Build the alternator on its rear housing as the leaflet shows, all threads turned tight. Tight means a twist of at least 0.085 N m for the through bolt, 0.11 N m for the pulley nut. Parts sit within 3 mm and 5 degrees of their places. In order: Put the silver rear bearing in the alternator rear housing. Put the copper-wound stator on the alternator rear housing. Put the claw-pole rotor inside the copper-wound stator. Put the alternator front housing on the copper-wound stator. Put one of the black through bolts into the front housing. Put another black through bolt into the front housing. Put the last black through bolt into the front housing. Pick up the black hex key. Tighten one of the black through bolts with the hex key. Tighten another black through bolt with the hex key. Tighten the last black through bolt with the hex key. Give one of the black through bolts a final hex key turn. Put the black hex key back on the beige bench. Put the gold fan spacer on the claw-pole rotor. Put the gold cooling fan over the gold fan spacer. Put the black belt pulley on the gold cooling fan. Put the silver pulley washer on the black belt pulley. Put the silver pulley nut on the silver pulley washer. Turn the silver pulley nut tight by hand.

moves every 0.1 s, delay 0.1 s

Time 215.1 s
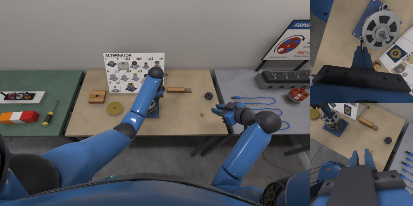C558 R573648334467570563579484560020e557653243 L502683368501600500460500592004e469636296

L500487500
L500487500500497500500
L500492499500478501500
L501497499500457501500
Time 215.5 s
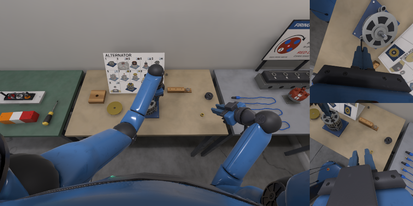C558 R573648334467570563579484560020e557653243 L502678368501600500459501591004e469636296

L501500499500449500500
L500500500500448500500
L500500500500448500500
L500500500500447500500
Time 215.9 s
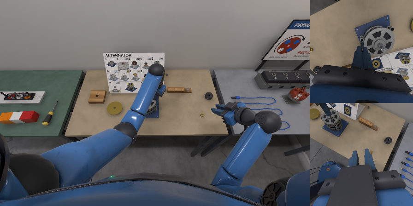C558 R573648334467570563579484560020e557653243 L502678368500600500409500541004e470635297

L500500500500447500500
L500499500500448500500
L500499500500448500500
L500500500500447500500
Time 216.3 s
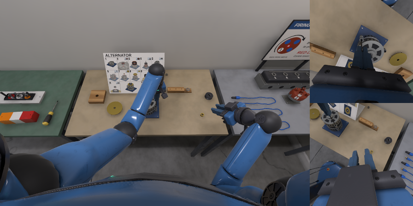C558 R573648334467570563579484560020e557653243 L502678368500600500408500462004e470635297

L500500500500447500500
L500500500500448500500
L500500500500448500500
L500499500500447500500
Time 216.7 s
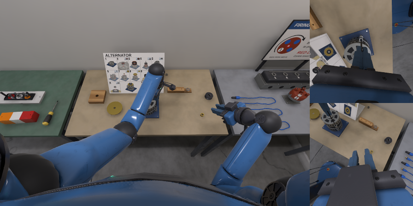C558 R573648334467570563579484560020e557653243 L502678368500600499464500407004e470635297

L500499500500447500500
L500500500500451500500
L499500500500466500500
L499500499500481500500
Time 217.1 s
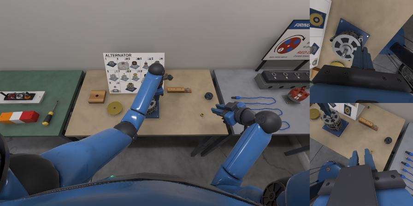C558 R573648334467570563579484560020e557653243 L502678368500600500541499409004e470635297

L499500498500485500500
L498500498500484500500
L498499498500485501500
L499499499500487501500
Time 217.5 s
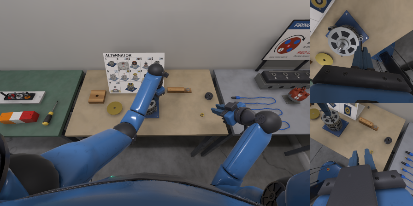C558 R573648334467570563579484560020e557653243 L501678367500600500567499426004e469636296

L499500499500491500500
L499500499500495500500
L500500500500498500500
L500499500500499500500
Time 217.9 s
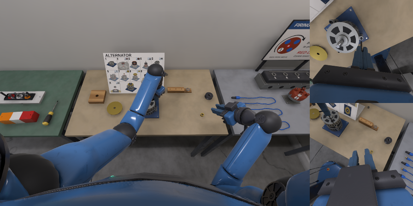C558 R573648334467570563579484560020e557653243 L501678367500600500576500434004e469636296

L500499500
hold
hold
L501503501
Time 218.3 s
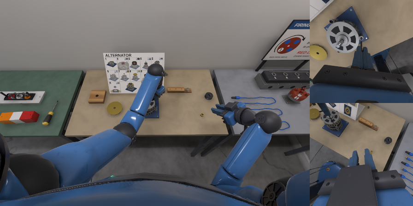C558 R573648334467570563579484560020e557653243 L501678367500600500576500435004e469636296

L502507502
L502508502501500500500
L501507502
L500507500
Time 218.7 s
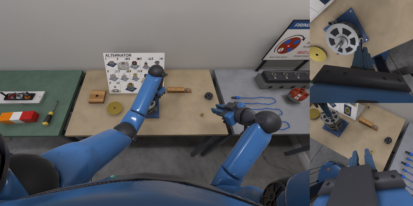C558 R573648334467570563579484560020e557653243 L502680368500600500576500435004e469636296

L500505500
L500505500
L500504500500501500500
L500502500500508499500
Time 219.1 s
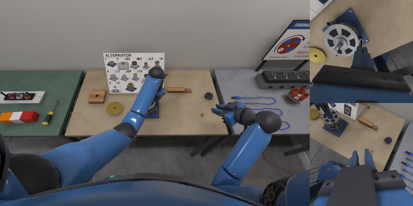C558 R573648334467570563579484560020e557653243 L502683368500600500576500435004e469636296

L500502501500515499500
L500502501500511500500
hold
hold
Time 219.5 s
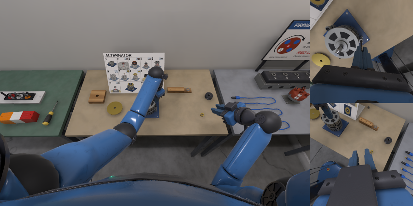C558 R573648334467570563579484560020e557653243 L502683368500600500566500425004e469636297

L500502501501511500500
L499502501501523500500
L499502500501526500500
L499502500500525500500
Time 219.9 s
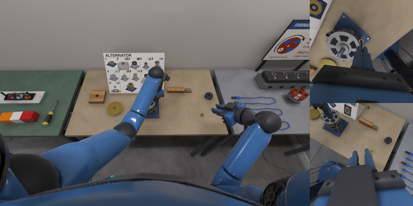C558 R573648334467570563579484560020e557653243 L502683368500600500548500412004e469636296

L499502500500519500500
L499502500500512500500
L499502499500509500500
L499502499500509500500
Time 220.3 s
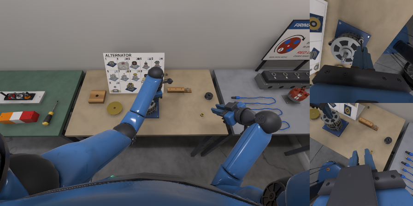C558 R573648334467570563579484560020e557653243 L501683368501600500524500403004e469636296

L500502499500509500500
L500502499500508501500
L500502499500505501500
hold
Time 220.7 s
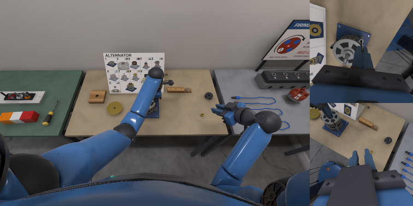C558 R573648334467570563579484560020e557653243 L502683368500600501512501401004e469636296

hold
L500502499499511500500
L500502499499522500500
L501502499500526500500
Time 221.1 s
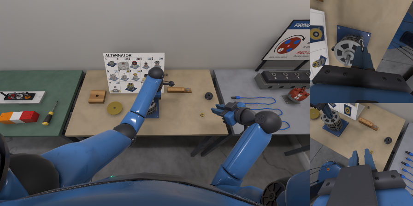C558 R573648334467570563579484560020e557653243 L502683368500600501500501400004e469636296

L502502499500527500500
L502502500499527500500
L502502500499524499500
L502502500500515499500
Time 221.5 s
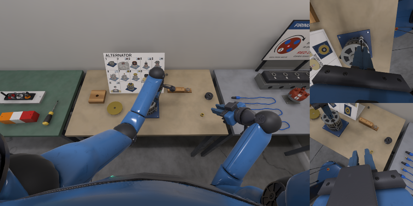C558 R573648334467570563579484560020e557653243 L502683368499600500462500408004e470636296

hold
hold
L501502500500512499500
L501502501499523499500
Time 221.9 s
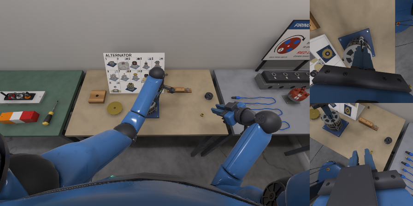C558 R573648334467570563579484560020e557653243 L502683368499600501452500413004e470636296

L500502501499526499500
L500502500500526499500
L500502499501526499500
L500502499500524499500
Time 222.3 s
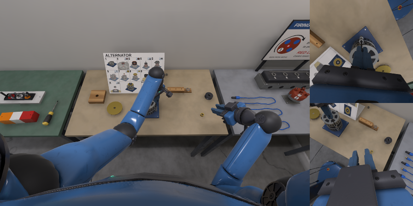C558 R573648334467570563579484560020e557653243 L502683368500600500422500438004e469636296

L500501499500515500500
hold
hold
hold
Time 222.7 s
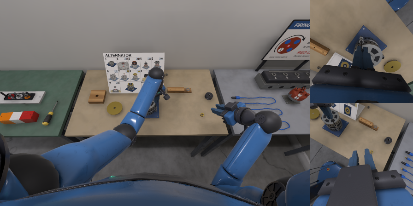C558 R573648334467570563579484560020e557653243 L502683368500600501412500453004e469636295

L500500500499512499500
L500500500499523499500
L500500499500525500500
L501500499500526500500
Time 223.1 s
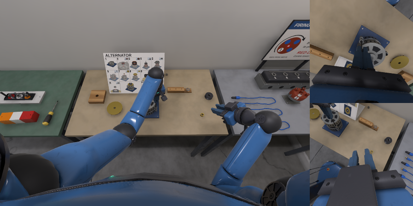C558 R573648334467570563579484560020e557653243 L502683368501600500404501473004e469636296

L500500499500526500500
L500500499500524500500
L500500499500515500500
hold
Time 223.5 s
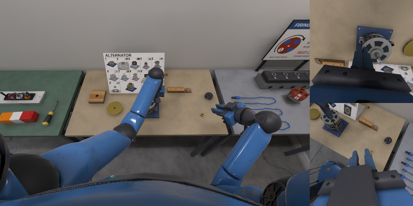C558 R573648334467570563579484560020e557653243 L502683368500600501401500511004e469636295

hold
L500500500499511500500
L500500500499522500500
L500500500500525500500
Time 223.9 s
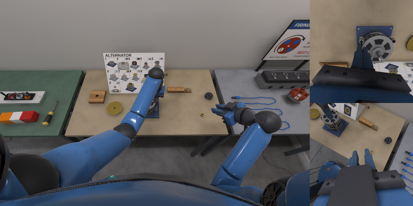C558 R573648334467570563579484560020e557653243 L502684368500600500404500528004e469636296

L500500499500526500500
L500500499500526500500
L500500499500524500500
L500500500500515500500
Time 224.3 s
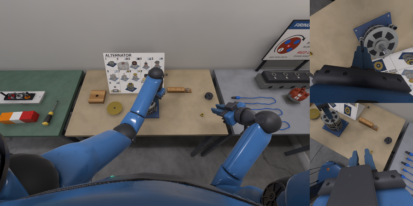C558 R573648334467570563579484560020e557653243 L502684368500600501422500562004e469636295

hold
hold
L500500500500511500500
L500500500500522500500
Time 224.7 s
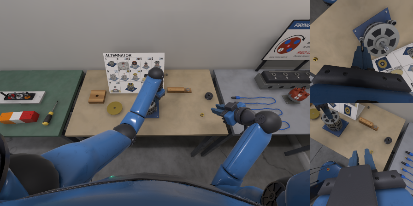C558 R573648334467570563579484560020e557653243 L502684368500600501426500567004e469636295

L500500500500526500500
L500500500500526500500
L500499500500525500500
L500499500500524500500
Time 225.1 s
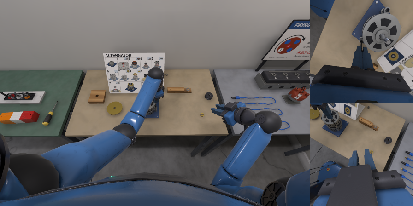C558 R573648334467570563579484560020e557653243 L502684368500600500457500590004e469636296

L500499500500515500500
L500499499500505500500
hold
hold
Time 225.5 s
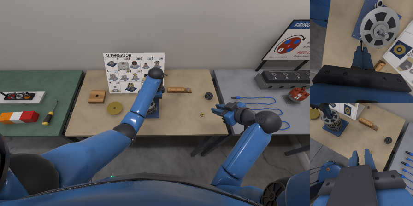C558 R573648334467570563579484560020e557653243 L501684368500600500474500597004e469636295

L500499500500511500500
L500499500500523500500
L500499500500526500500
L500499500500526500500
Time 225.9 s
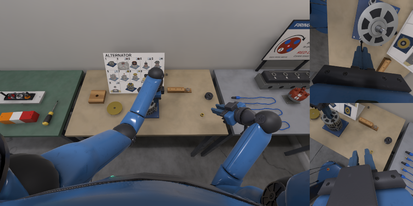C558 R573648334467570563579484560020e557653243 L501684368500600500501500600004e469636296

L500499500500526500500
L500499499500524500500
L500499499500515500500
hold
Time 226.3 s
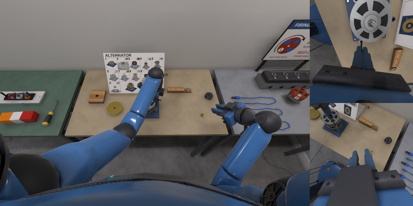C558 R573648334467570563579484560020e557653243 L501684368500600500533500595004e469636295

hold
L500499500500512500500
L500499500500523500500
L500499500500526500500
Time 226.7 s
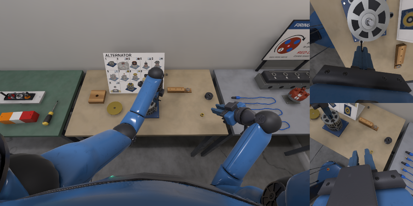C558 R573648334467570563579484560020e557653243 L502684368500600500544500590004e469636296

L500499500501527500500
L500499500501527500500
L500499500501525500500
L500499500500516500500
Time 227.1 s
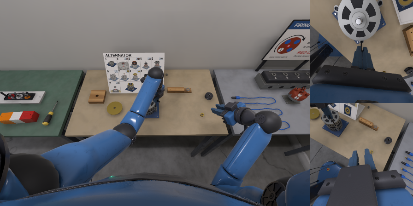C558 R573648334467570563579484560020e557653243 L501684368500600500575500567004e469636296

L500499500500507500500
hold
hold
L501499500501493500500
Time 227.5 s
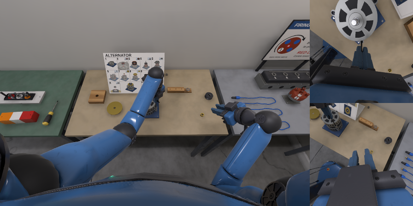C558 R573648334467570563579484560020e557653243 L501684368500600499580500560005e469636296

L500498500501486500500
L500494500501490500500
L500489499500496500500
L500487499
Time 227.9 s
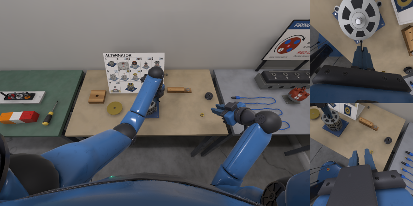C558 R573648334467570563579484560020e557653243 L502682368500600501571500570004e469636296

L500487500500496500500
L499492500500478500500
L500498500500459500500
L500500499499450500500
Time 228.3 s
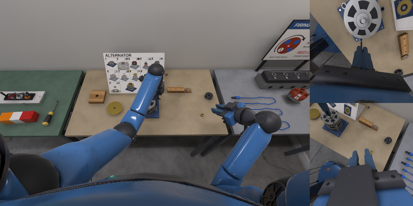C558 R573648334467570563579484560020e557653243 L501677368500600501552499585004e469636296

L500500499500449499500
L500500500500449500500
L500500499499449500500
L500499499500449500500
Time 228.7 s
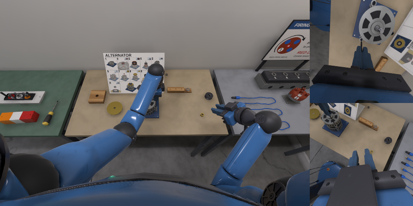C558 R573648334467570563579484560020e557653243 L502678368500600500467500594004e469635297

L499500501500452500500
L496500508500467500500
L491499517500481500500
L486499525500485499500
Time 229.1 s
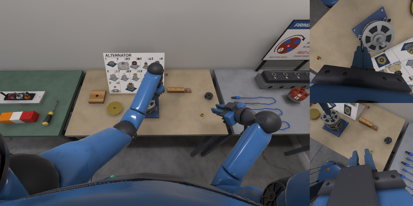C558 R573648334467570563579484560020e557653243 L500678370500600500425500567004e469635298

L483499532500484499500
L481500535500482500500
L481500535501481501500
L483499532501483500500
